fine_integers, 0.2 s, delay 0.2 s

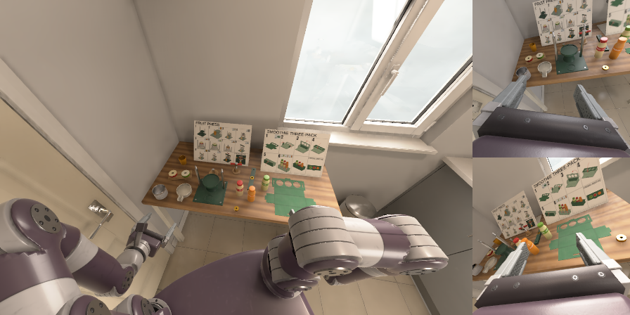R 208 -405 216, 93 -25 -29, -33 -90 -29, 94. L 357 162 266, 80 -35 -50, -55 -76 -35, 94. Base. Camera 15 -28 879, 67 -24 -71, -34 -94 0
20796,-40472,21595,-23966,7045,-18533,9400,35684,16202,26633,-24899,10840,-15759,9400,0,0,0

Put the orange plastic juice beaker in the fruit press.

20898,-40445,21580,-23981,7045,-18521,9400,35811,16242,26614,-24915,10840,-15750,9400,4722,1089,-2241
